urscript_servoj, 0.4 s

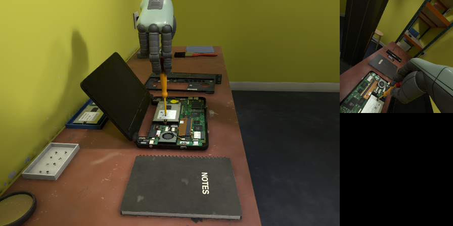R joints -56 34 50 35 -106 -121, 275 474 171, -6 1 -100, -100 0 6, 4, tips 20 45 148, 31 66 150, 7 69 149, -14 52 67. Torso joints 818. Camera -289 379 359, 86 13 -49, 13 -99 -4
servoj([-0.9747, 0.5870, 0.8806, 0.6041, -1.8484, -2.1138])
rq_move(247)
set_thumb([0.020, 0.045, 0.148])
set_index([0.031, 0.066, 0.150])
set_middle([0.007, 0.069, 0.149])
set_ring([-0.014, 0.052, 0.067])
set_torso([0.818])

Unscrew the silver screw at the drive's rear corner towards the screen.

servoj([-0.9167, 0.3877, 1.2084, 0.7084, -1.6860, -1.6910])
rq_move(255)
set_thumb([0.021, 0.061, 0.142])
set_index([0.029, 0.058, 0.147])
set_middle([0.007, 0.060, 0.145])
set_ring([-0.014, 0.051, 0.068])
